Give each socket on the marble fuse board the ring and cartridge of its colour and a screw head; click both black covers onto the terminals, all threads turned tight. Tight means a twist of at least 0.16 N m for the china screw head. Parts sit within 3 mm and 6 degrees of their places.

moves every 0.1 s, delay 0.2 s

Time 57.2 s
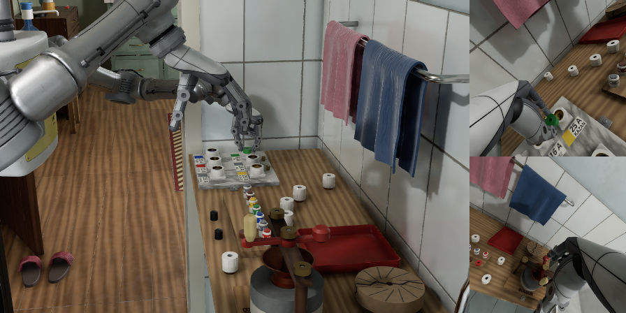C520 R485581512500600500600500496104t509490633i525612635m507613635r489613631e415561444 L506653686500600500401500514011t515469634i516432635m507451568r488453560e404618730

L502500553501490499500t500489497
L501503548501492500500t500489497
L501507541501493500500t500489497
L500512526501495500500t500489497
L500515513t500489497
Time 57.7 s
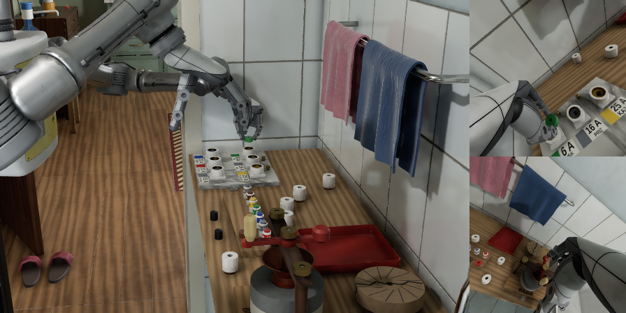C520 R485581512500600500600500496104t509490633i525612635m507613635r489613631e415561444 L507654714500600500400500496011t515469634i516432635m507451568r488453560e397613735

L500514504501499500500t500489497
L499510501t500489497
Lt500489497
L499500499500500499500t500489497
L499499499t500489497
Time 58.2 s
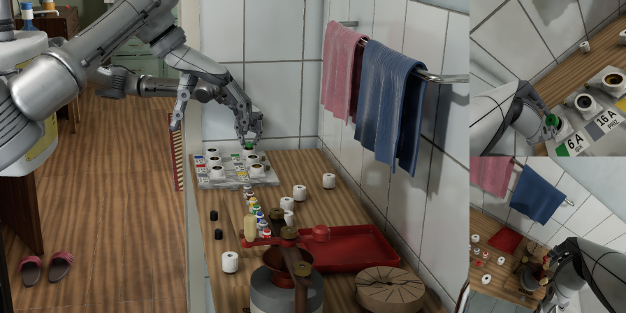C520 R485581512500600500600500496104t509490633i525612635m507613635r489613631e416561444 L508661720499600500400499492011t515469634i516432635m507451568r488453560e395616734

Lt500489497
Lt500489497
Lt500489498
L499499498t500489498
L499498498t500489497i502511497
Lt500489497
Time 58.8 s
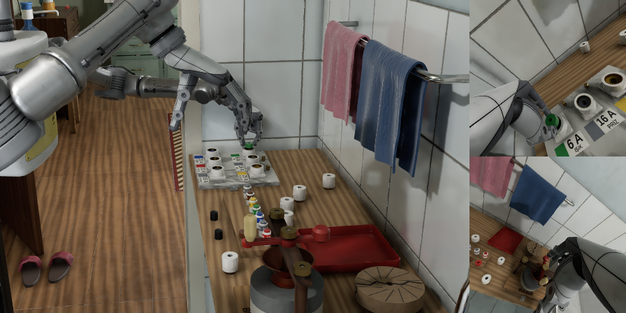C520 R485581512500600500600500496104t509490633i525612635m507613635r489613631e416561444 L508661720500600500400500492011t515469634i516432635m507451568r488453560e395616734

Lt500489497
Lt500489497
Lt499489497
Lt499489497
L498499500t499489497
L498501500t499489497
L499503500t499489497
